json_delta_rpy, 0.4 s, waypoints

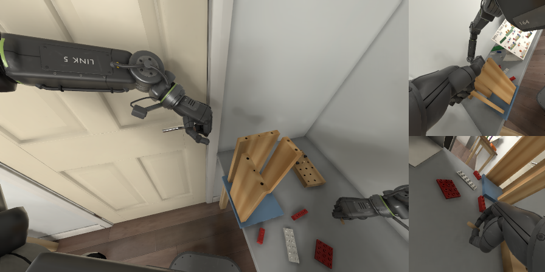R 341 -463 799, 2 0 -100, 2 100 0, 0, tips 15 30 90, 16 46 91, 5 38 54, -9 35 48, -18 35 44. L 395 44 1107, -3 -20 -98, 16 97 -20, 0, tips 61 -72 58, 17 -35 53, 4 -34 53, -8 -31 49, -18 -31 46. Base. Camera 132 8 1399, 68 8 -73, 12 -99 0

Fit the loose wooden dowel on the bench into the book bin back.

{"right": {"position": {"x": 127.3, "y": 48.7, "z": 76.1}, "rotation": {"roll": 2.6, "pitch": -23.6, "yaw": 11.9}, "thumb": {"thumb_x": 0.5, "thumb_y": 2.8, "thumb_z": -1.3}, "index": {"index_x": 0.6, "index_y": -3.9, "index_z": -2.0}, "middle": {"middle_x": 0.0, "middle_y": 0.1, "middle_z": 0.0}, "ring": {"ring_x": -0.1, "ring_y": 0.1, "ring_z": -0.2}, "little": {"little_x": 0.3, "little_y": 0.0, "little_z": -0.1}}, "left": {"position": {"x": 0.2, "y": 0.2, "z": -0.1}, "thumb": {"thumb_x": 0.3, "thumb_y": 0.5, "thumb_z": 0.8}, "middle": {"middle_x": 0.2, "middle_y": -0.5, "middle_z": -0.1}, "ring": {"ring_x": 0.0, "ring_y": 0.1, "ring_z": -0.1}, "little": {"little_x": 0.1, "little_y": 0.1, "little_z": 0.0}}, "base": {"forward": 0.1, "left": 0.0, "turn_left": 0.0}}
